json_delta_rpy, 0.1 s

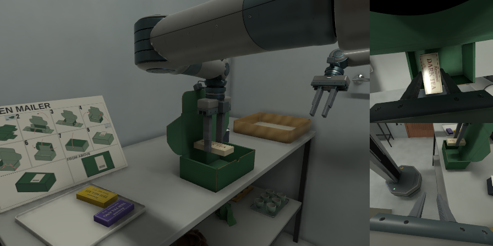R 488 -438 960, -3 58 -82, 100 -3 -6, 36. L 632 6 878, -1 0 -100, 15 -99 0, 56. Base. Camera 55 605 1161, 75 -61 -24, -63 -78 1

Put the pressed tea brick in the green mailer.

{"left": {"position": {"x": 2.4, "y": -16.0, "z": -11.0}, "grip": 0.42}}
